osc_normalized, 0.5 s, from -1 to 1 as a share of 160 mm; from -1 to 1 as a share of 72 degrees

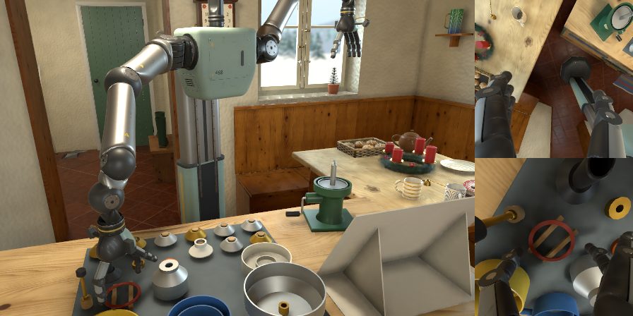R 498 -642 55, -1 2 -100, -40 91 2, 102, tips 0 -61 145, 23 101 130, 0 59 147, -23 101 131. L 364 428 567, 0 0 -100, 0 -100 0, 126, tips 0 76 145, 23 -74 147, 0 -74 147, -23 -74 147. Base. Camera 1230 -857 607, -74 60 -31, 63 77 -2

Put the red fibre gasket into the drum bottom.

[0.007, -0.003, -0.148, -0.005, 0.000, 0.000, -0.62, 0.000, 0.000, 0.000, 0.000, 0.000, 0.000, 0.000, 0.000, 0.000, 0.000, 0.000, 0.000, 0.000, 0.001, 0.000, 0.000, 0.000, 0.000, -1.00, 0.000, 0.000, 0.000, 0.000, 0.000, 0.000, 0.000, 0.000, 0.000, 0.000, 0.000, 0.000, 0.000, 0.000, 0.000]
